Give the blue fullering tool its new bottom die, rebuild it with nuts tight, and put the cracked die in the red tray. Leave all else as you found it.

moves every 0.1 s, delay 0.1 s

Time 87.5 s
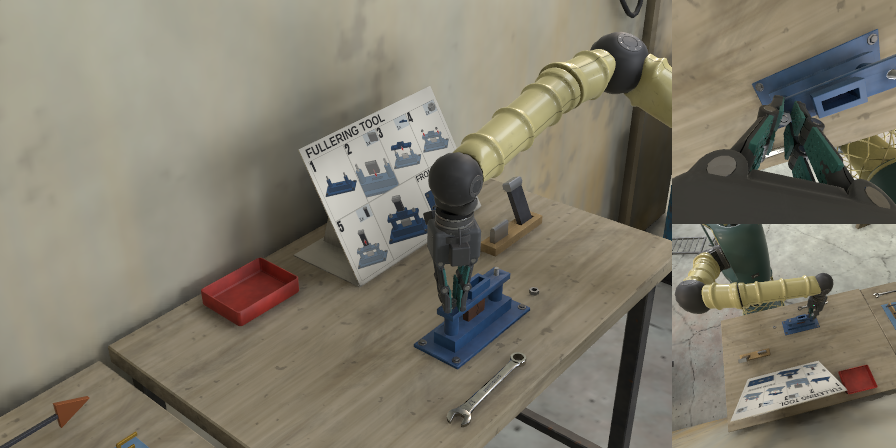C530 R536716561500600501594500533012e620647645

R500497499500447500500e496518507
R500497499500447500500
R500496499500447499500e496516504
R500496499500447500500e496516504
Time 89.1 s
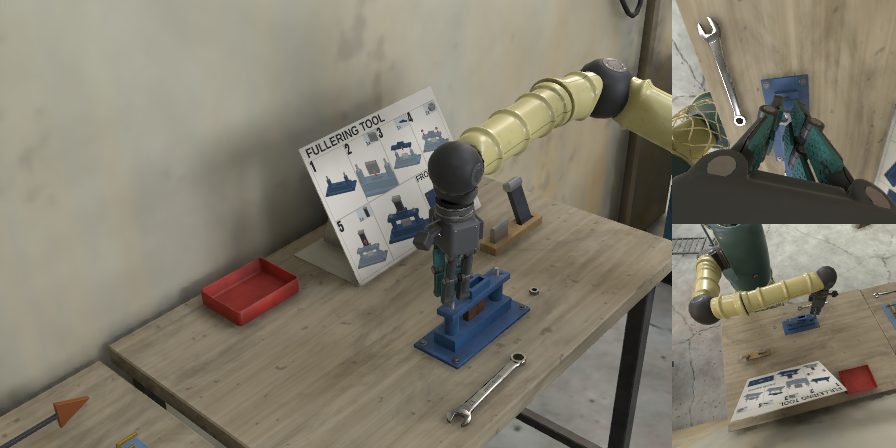C530 R534710555500600500473500596012e614656642

R491501467500543500500e489486471
R493501468499544501500e490485471
R493506471499544501500e492488474
R494511478500544500500e493492479
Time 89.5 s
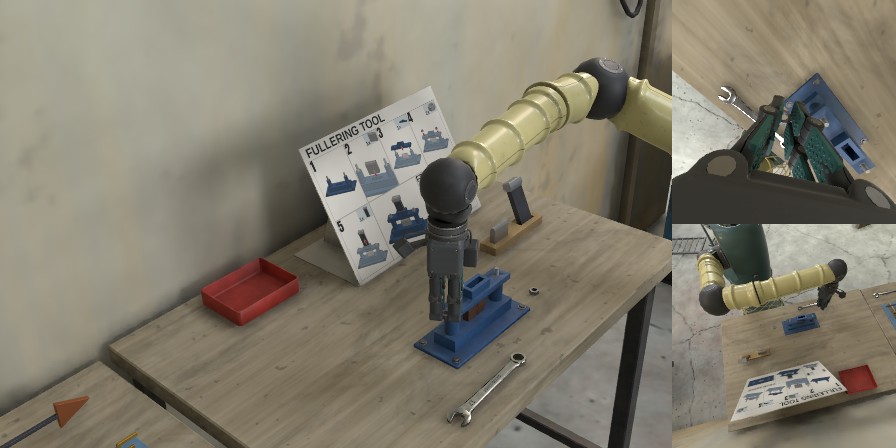C530 R531711541500600500537500593012e609650630

R496518484500544500500e494495484
R498525491500544501500e497496490
R500530496499544501500e498499495
R500532499499543500500e499500497
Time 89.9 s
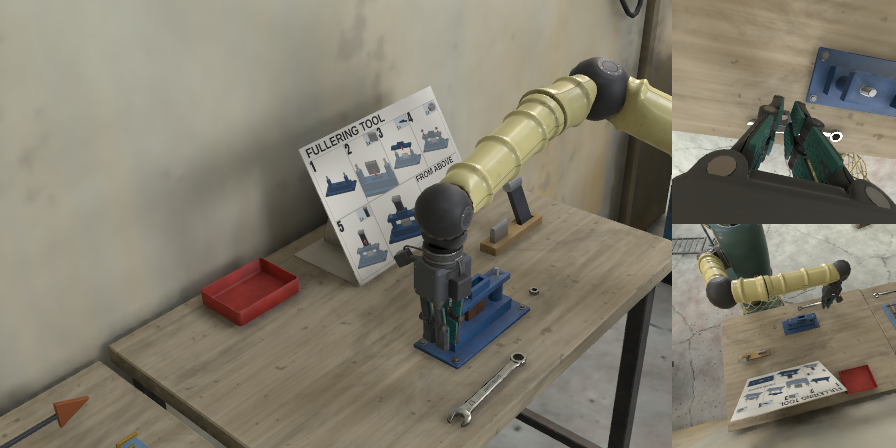C530 R529720535500600501587500550012e607649624

R500533501499542500500e498500496
R500530500500538500500e498500495
R500524500500531500500e498500495
R500519500500519500500e498503497
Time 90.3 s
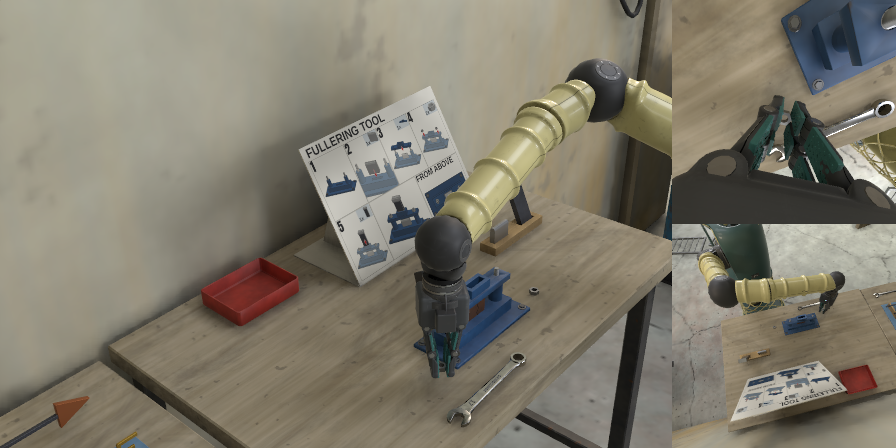C530 R529732535500600500600500499012e607649623

R501515500e498505500
R501510500
R500504500
hold
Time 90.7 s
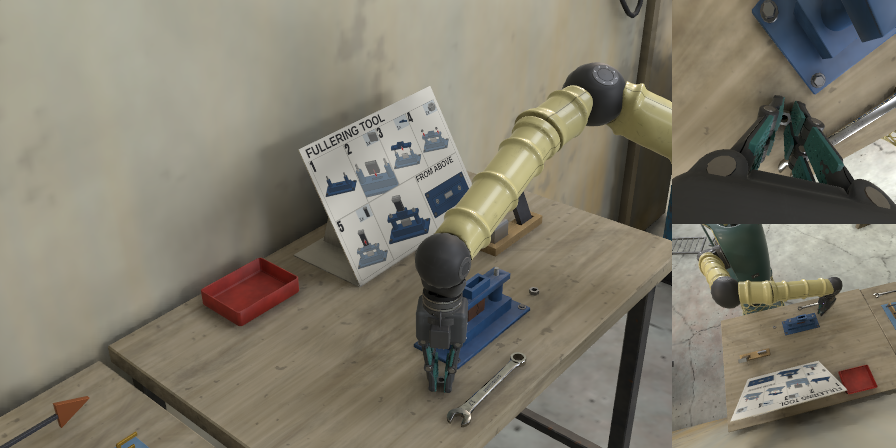C530 R529739535500600500598500482012e606650622

hold
R500500500500500500514
hold
hold
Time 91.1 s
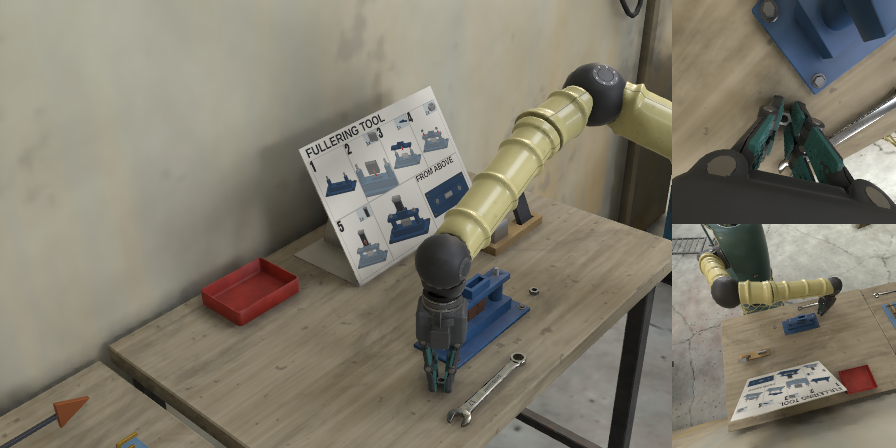C530 R529739535500600500598500482025e606650622

hold
R500494500
R500483500501499500500
R500468500505494501500e505483493
